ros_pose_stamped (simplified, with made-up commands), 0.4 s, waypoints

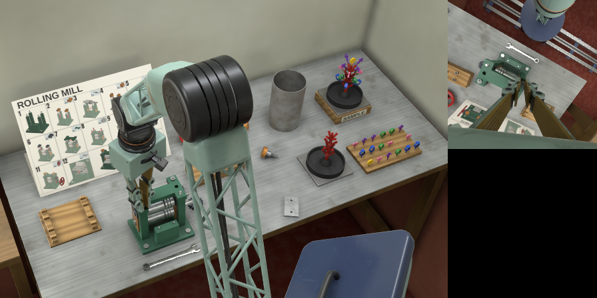R 34 -572 182, 0 0 -100, 95 32 0, 12. Base. Camera 411 469 1611, -34 -58 -74, -88 47 4
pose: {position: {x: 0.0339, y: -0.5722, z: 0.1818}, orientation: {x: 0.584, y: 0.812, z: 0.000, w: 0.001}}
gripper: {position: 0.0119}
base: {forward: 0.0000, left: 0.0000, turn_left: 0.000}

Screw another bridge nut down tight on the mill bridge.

pose: {position: {x: 0.0340, y: -0.5727, z: 0.1837}, orientation: {x: 0.623, y: 0.782, z: -0.001, w: 0.000}}
gripper: {position: 0.0269}
base: {forward: 0.0002, left: -0.0001, turn_left: 0.000}
